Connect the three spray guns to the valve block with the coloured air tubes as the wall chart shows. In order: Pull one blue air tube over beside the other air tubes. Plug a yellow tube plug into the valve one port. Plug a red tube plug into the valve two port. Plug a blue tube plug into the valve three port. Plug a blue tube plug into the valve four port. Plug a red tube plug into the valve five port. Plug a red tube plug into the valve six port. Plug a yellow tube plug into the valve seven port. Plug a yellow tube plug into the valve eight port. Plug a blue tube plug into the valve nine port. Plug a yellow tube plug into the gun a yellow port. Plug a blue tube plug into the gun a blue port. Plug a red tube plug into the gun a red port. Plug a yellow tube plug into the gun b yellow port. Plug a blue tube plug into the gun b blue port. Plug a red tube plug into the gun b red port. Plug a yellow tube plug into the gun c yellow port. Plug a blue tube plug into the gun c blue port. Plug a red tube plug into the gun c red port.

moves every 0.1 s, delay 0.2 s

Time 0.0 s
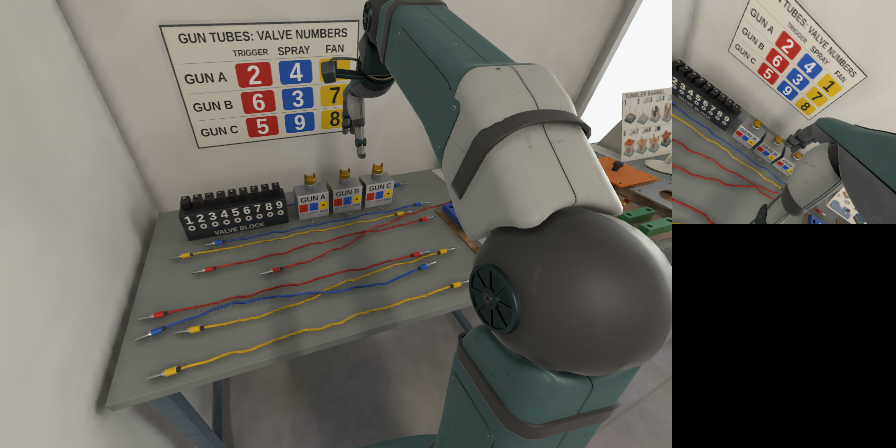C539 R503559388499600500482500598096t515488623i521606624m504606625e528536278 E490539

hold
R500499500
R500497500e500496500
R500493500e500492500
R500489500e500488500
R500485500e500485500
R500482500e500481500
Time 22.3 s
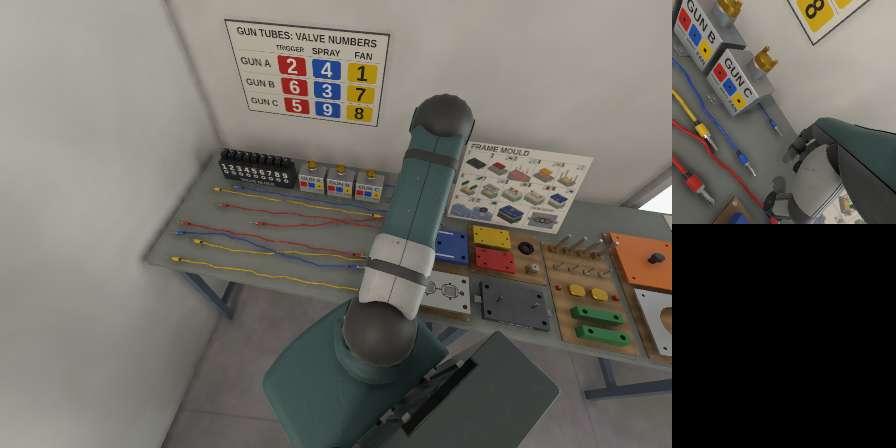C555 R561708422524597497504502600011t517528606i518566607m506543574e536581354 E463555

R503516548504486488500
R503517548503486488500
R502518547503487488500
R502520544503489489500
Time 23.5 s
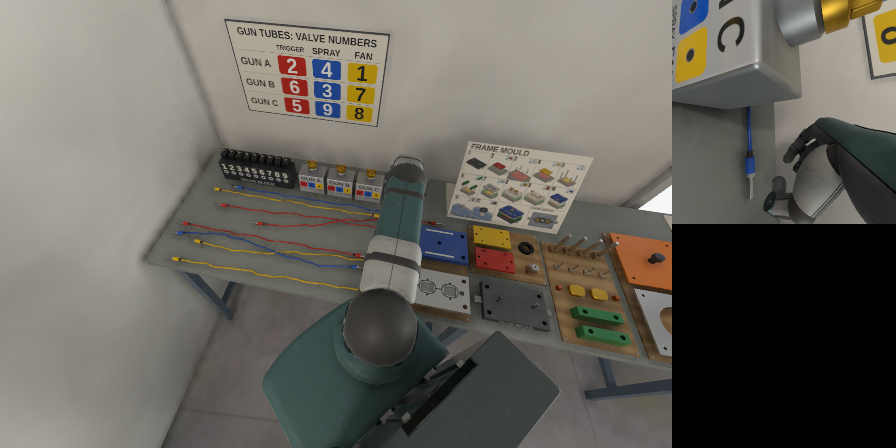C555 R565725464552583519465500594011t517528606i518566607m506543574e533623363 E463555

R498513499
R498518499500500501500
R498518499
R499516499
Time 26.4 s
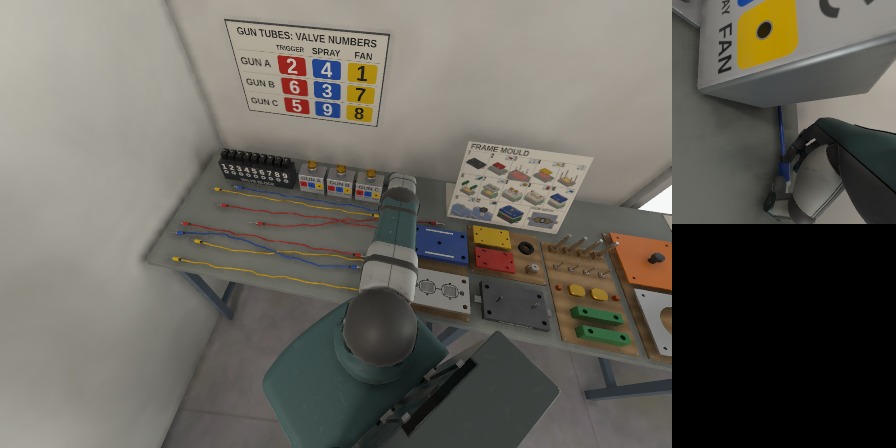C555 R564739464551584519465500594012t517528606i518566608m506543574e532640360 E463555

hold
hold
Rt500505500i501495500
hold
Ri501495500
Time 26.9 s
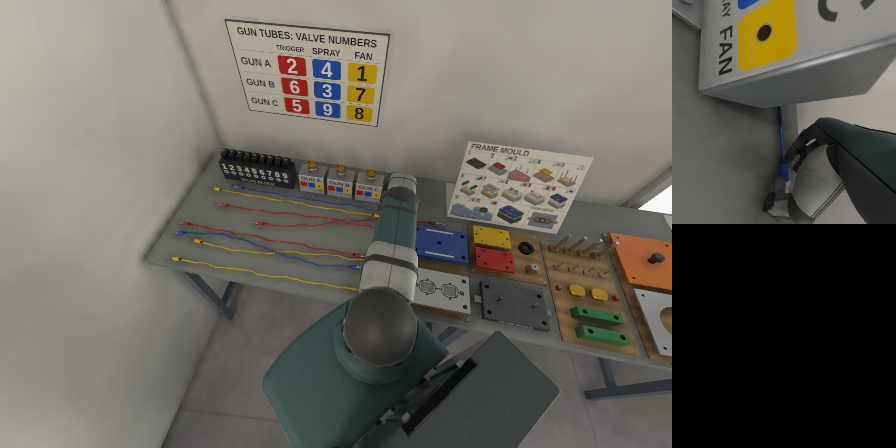C555 R564738464551584519465500594011t518528607i517565608m506543574e532639360 E463555

R500502499i500499500
Rt500500499i500498499m500500499
Rt501503497i501495497m500500497
Rt501506496i502492496
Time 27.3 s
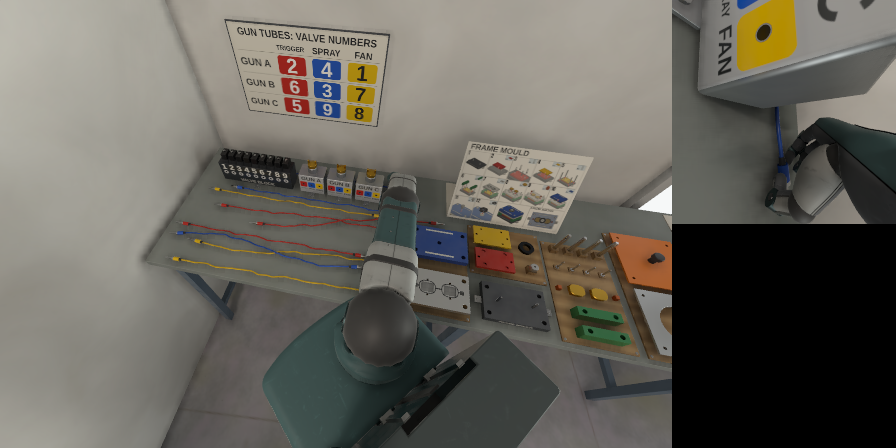C555 R564739464551584519465499594006t517532606i518562608m506543574e532639360 E463555

Ri501493497m500500497
Rt501507498i501493498m500500497
Rt500504499i500496500m500500497
Rt500503499i500497500m500500497
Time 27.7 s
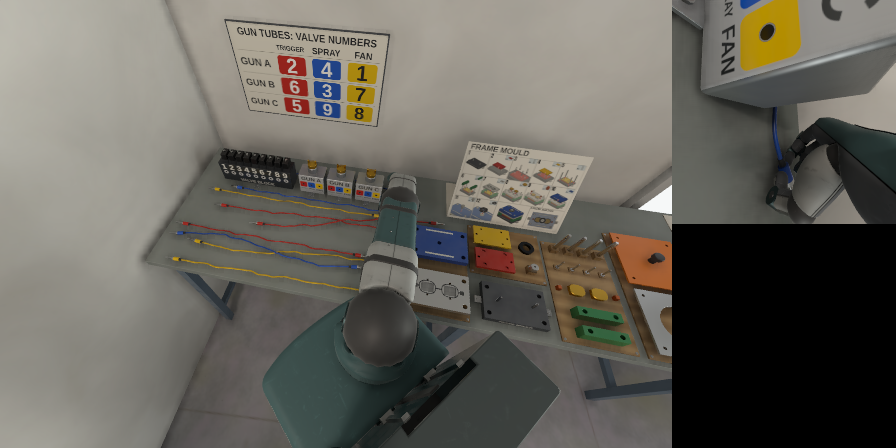C555 R564739464551584519465500594002t518533605i519558606m507543570e532640360 E463555

Rt500504499i500496499m500500497
Rt500504498i501495498m500500497
Rt500505498i501494498m500500497
Rt500506497i501493497m500500497
Rt501506497m500501498
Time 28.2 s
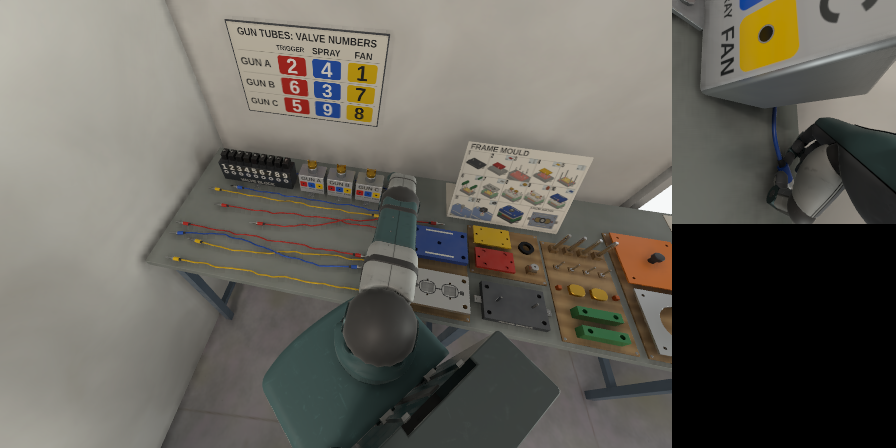C555 R564739464551584519465500594002t518534606i518559607m507544566e532639360 E463555

R501501500t501508497i501492497
R501498500t501511495i502489495
R500490499t502514493i503487493
R500479498500501501500m500501499
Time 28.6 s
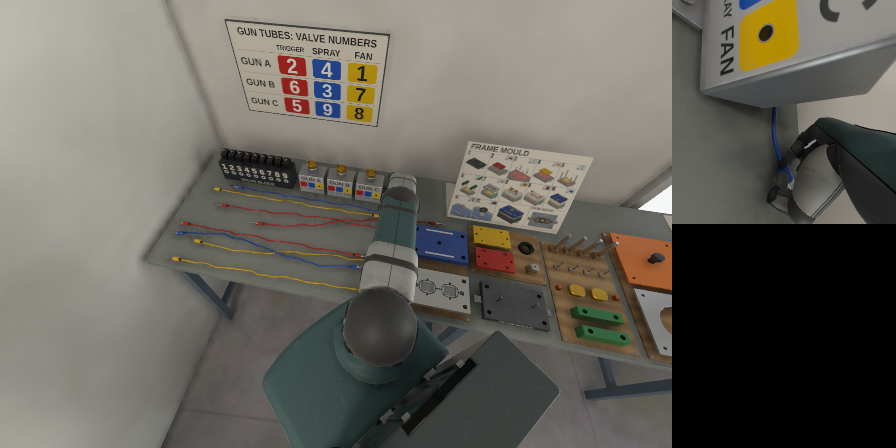C555 R564739464551584519465500594002t518534606i518558607m507544563e532639360 E463555

R501467497501502502500t502515492i503487493
R502459497501504503500i503486493
R504452497502506505500
R506447497503508507500
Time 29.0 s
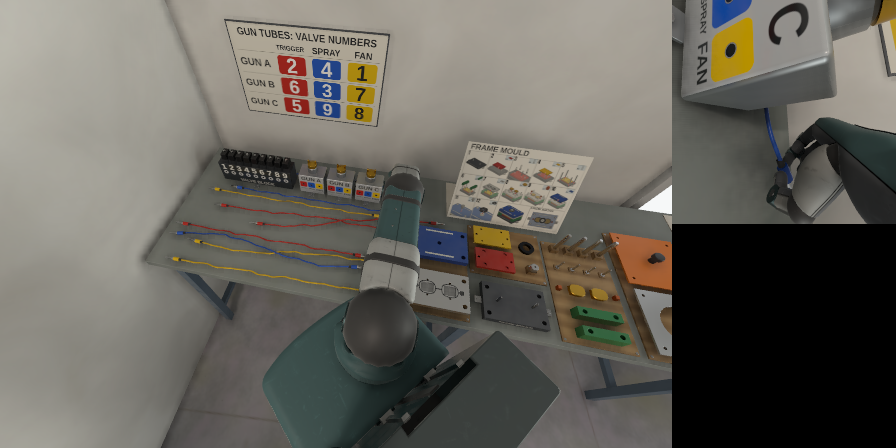C555 R565729462550584519467498594002t518534606i518557607m507545563e533622363 E463555

R507444496504509508500
R507444496504510509500
R507445496503510509500
R507445496503509509500
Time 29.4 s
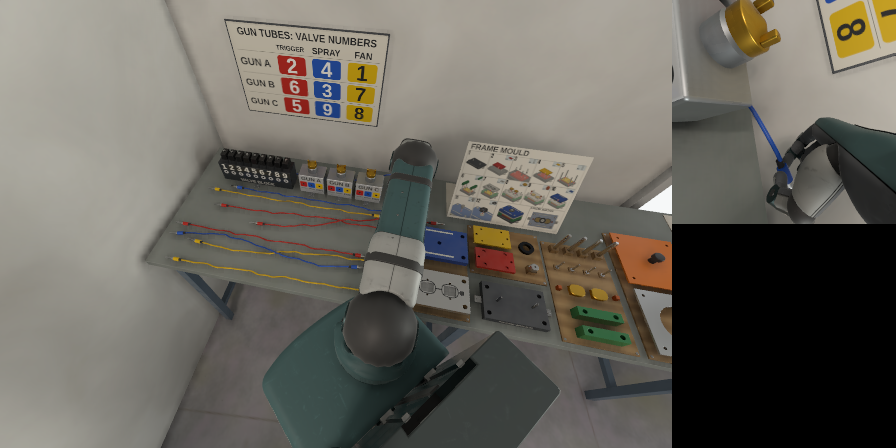C555 R566707461544588518479491597002t518534606i518557608m507545563e534600361 E463555

R507445496504509508500t501514492i502488493
R507444497504509508500
R506444497503508507500t501510495i499492495
R505445497503507507500t503506498i494495497
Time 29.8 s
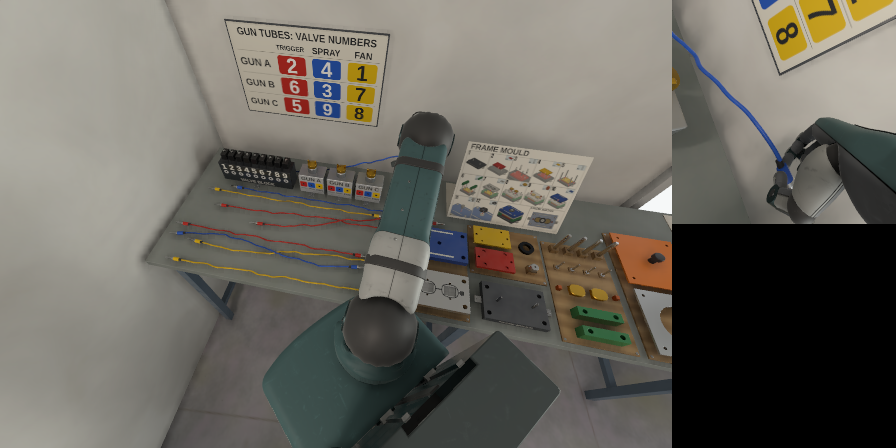C555 R569684459535592518494483598001t517535606i524556608m507545563e535582356 E463555

R505446497503506506500
R504445497502506505500
R504444497502505505500
R504444497503505505500
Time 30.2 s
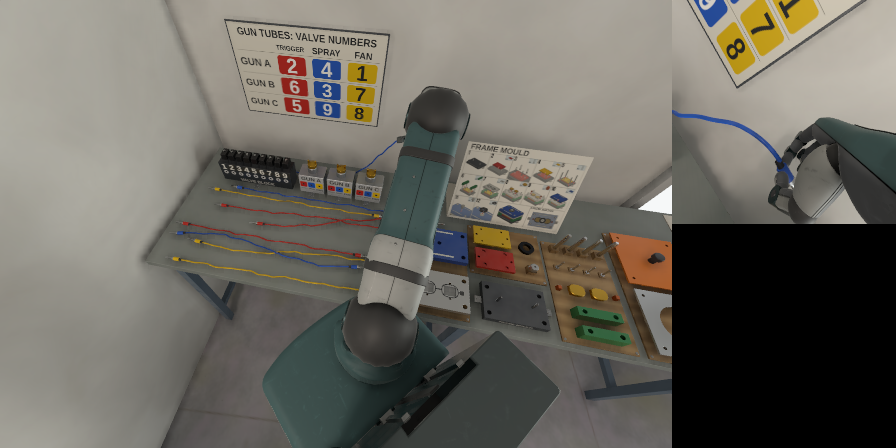C555 R571661458528594519505478598002t517534606i519558608m507545563e533568348 E463555

R504445497503506505500
R504445498502505505500
R504445498502505505500
R503445498503505505500
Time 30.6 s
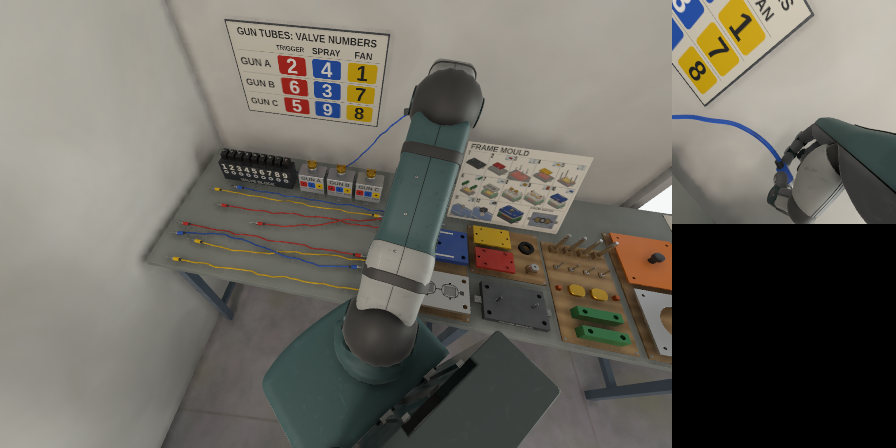C555 R572638457523595521515475596002t518534606i519558608m507545563e532558341 E463555

R503445497503506505500
R504444497503506505500
R504445497503505505500
R504447497503505505500
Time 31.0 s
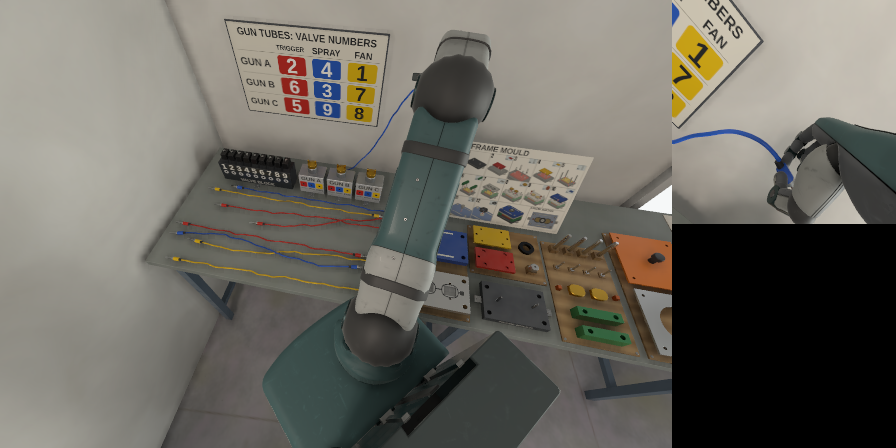C555 R573615456517596523524473593002t518534606i519558608m507545563e530552335 E463555

R503451498502505505500
R503457498502504504500
R502466499502503503500t503508496
R501473499501502502500t503510495i501492495
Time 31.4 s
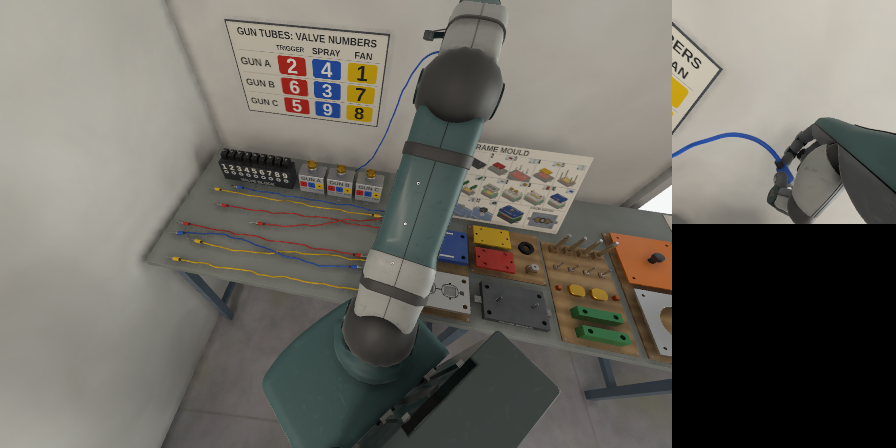C555 R574594455512596526532472590002t518534606i519558608m507545563e530550332 E463555

R500479499
R500483500t502507497i501494497
R500485501i500494497
R500485500
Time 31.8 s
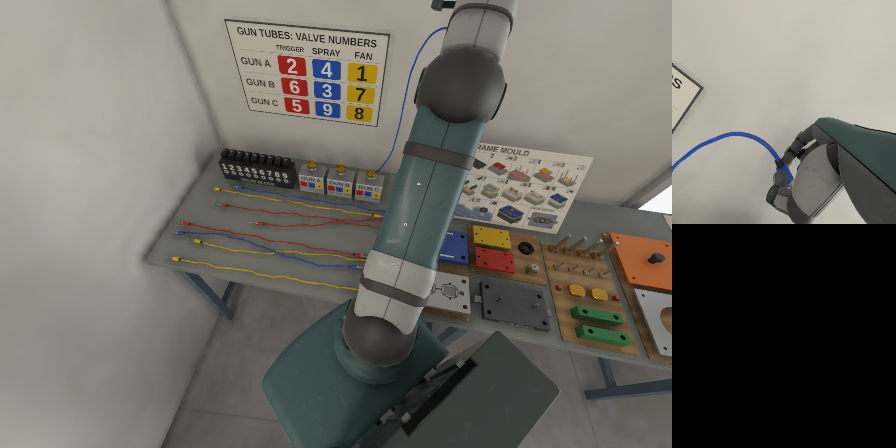C555 R575583455511596527535471589002t519534606i519557608m507545563e530550332 E463555

R500484500
R500483500
R500484500
R500484500
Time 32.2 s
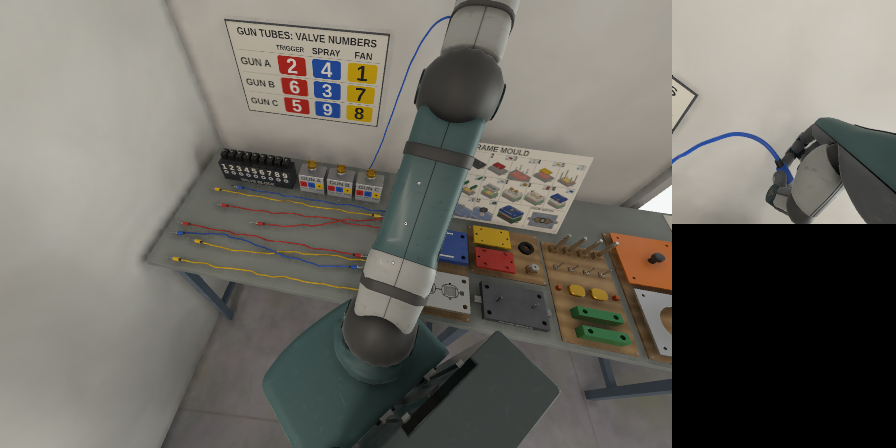C555 R575576455511596526535471589002t519534606i518558608m507545563e531551333 E463555

R499484500
R499484500
R499484500i501493497
R500486499t501509496i502492496
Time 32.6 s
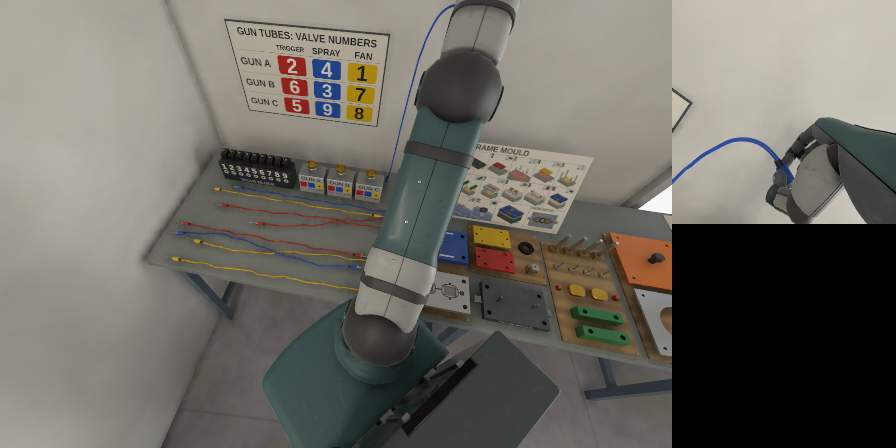C555 R575570455511596526535471589002t519534606i518558608m507545563e531552335 E463555

R499491496t501511494i502490494
R498496492499501501500t501513493i502489493
R497497488t501514493i502487492
R496497484498500501500t502515492i503486492
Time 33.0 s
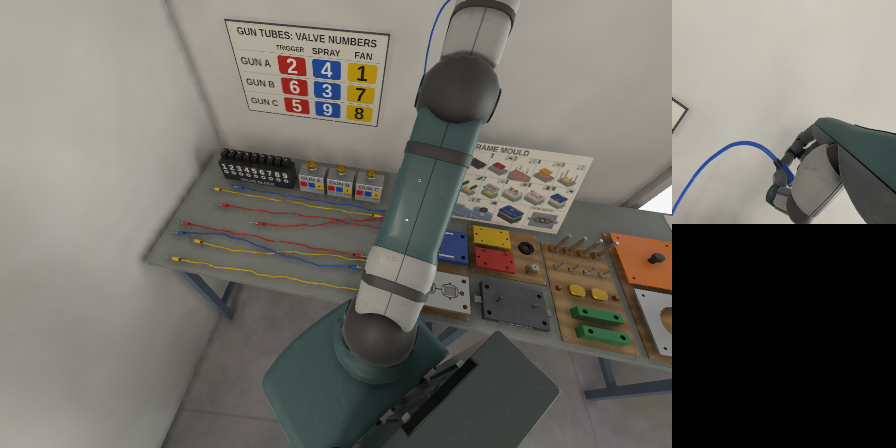C555 R575565454511596526535472589002t519534606i518557608m507545563e531552334 E463555

R494495481496500501500
R492495478496500502500t502513493
R489495476496500502500t502509496i501490495
R485495475496499502500t501506498i501494497
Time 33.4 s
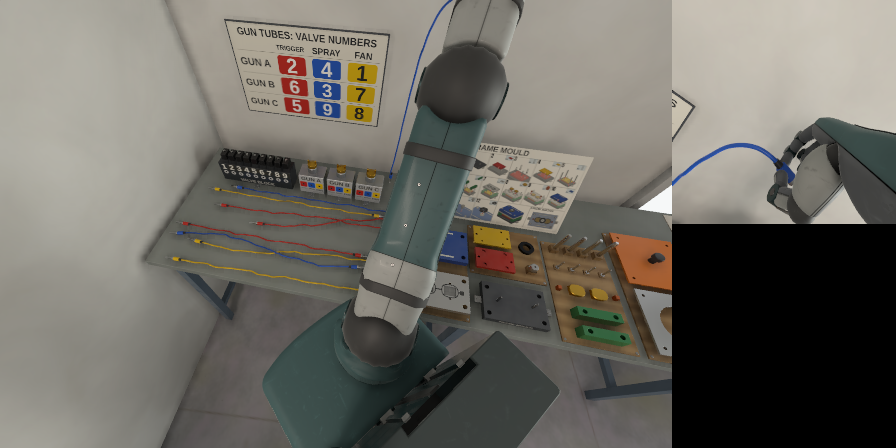C555 R573564447509597522536476590001t519535606i519557608m507545563e529547328 E463555

R481495475496498502500t501507497i501492496
R477495476496498502500t501509495i502491494
R472495476496497502500t501511494i502489493
R468495475495496502500t502513493i503488492
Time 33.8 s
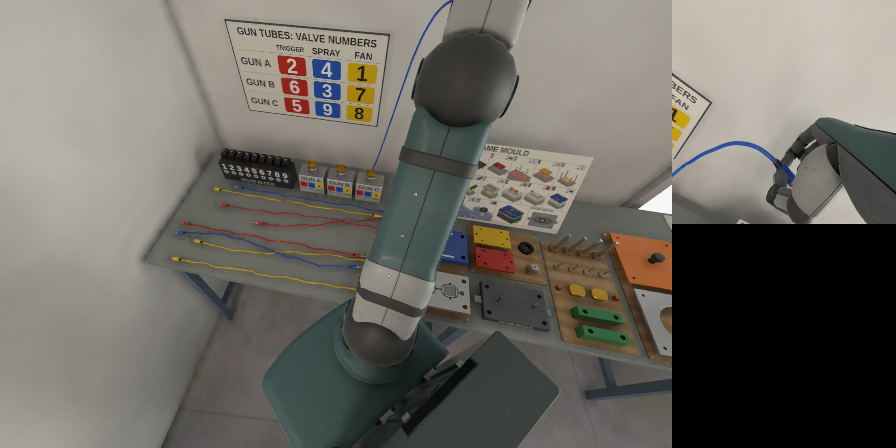C555 R566562436507598518536481592002t519534606i518558608m507545563e524540319 E463555

R464495475495495502500t502514493i503487492
R460495475496494502500i503486492
R455495475496493501500t502514493
R451494476496492501500
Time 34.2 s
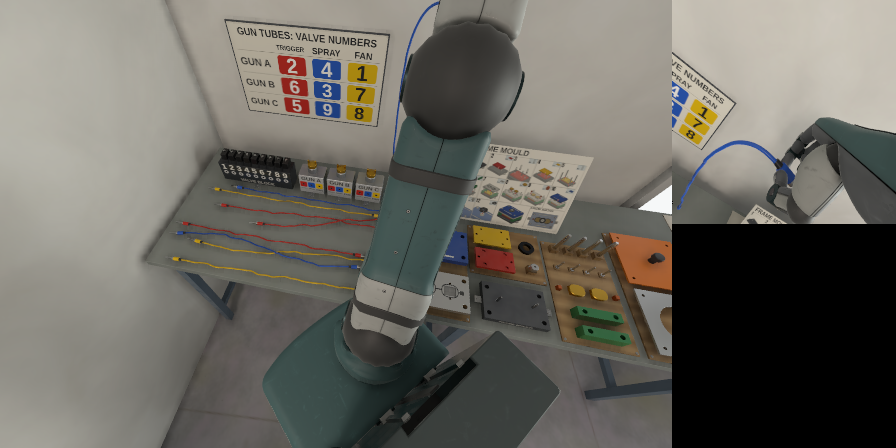C555 R553560426504599512530487594001t519535606i518557608m507545563e518535308 E463555

R447495479496491502500
R444497483496490501500
R440498487497488501500
R436498491498487501500
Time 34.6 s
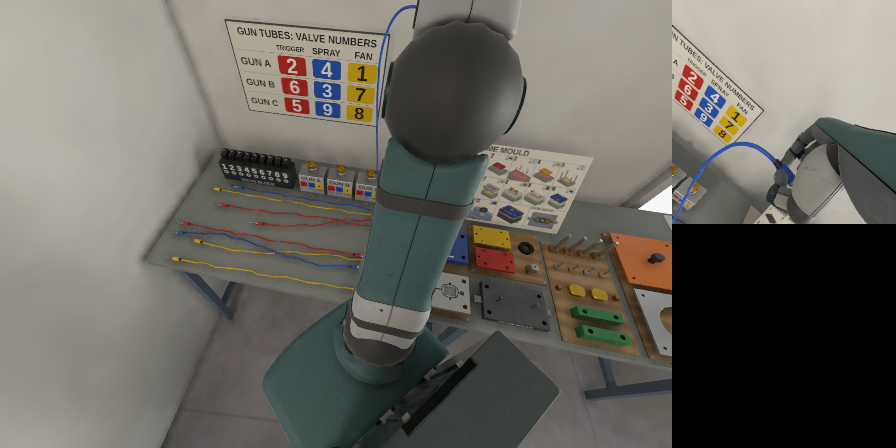C555 R533558416502600507519492598001t519535606i518557608m507545563e513532298 E463555

R433499494499486501500
R431499496500486501500
R430499498500486501500
R429500498500486501500
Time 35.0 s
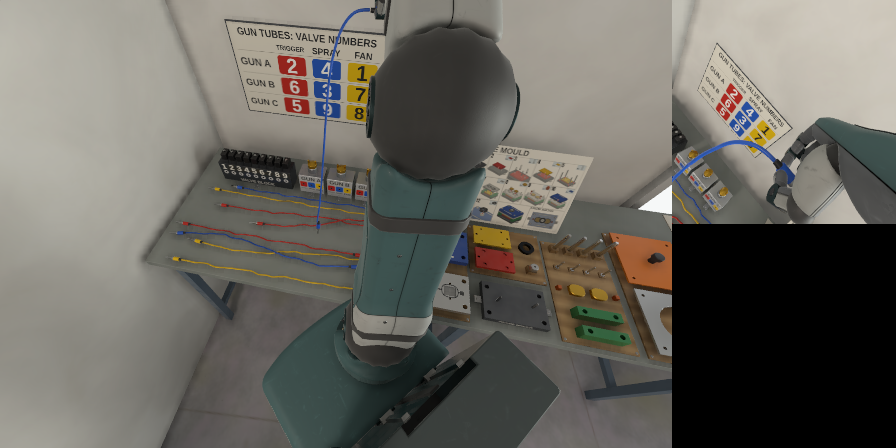C555 R508558412501600505500495600001t519535606i518557608m507545563e510531295 E463555

R429500498501485501500
R429500498502485501500
R429500498503486502500
R429500498504487502500
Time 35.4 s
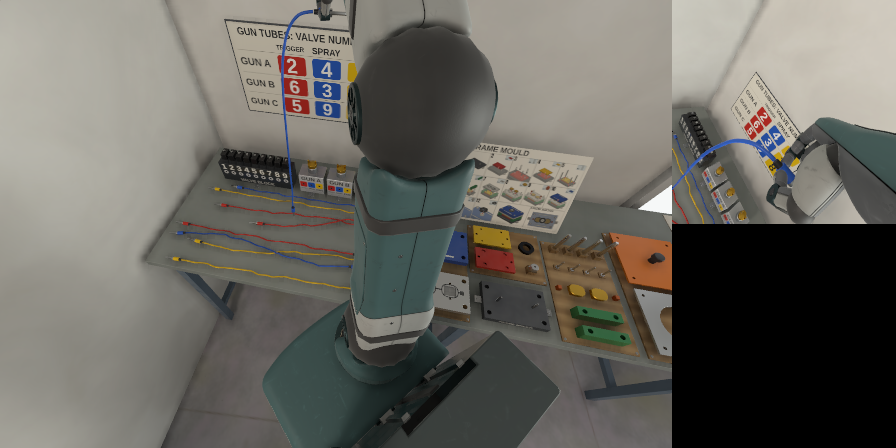C555 R480558411499600506480494598001t519535606i518557608m507545563e506531297 E463555

R429499498504487502500
R439500498504489502500
R463500499503494502500
R486500499
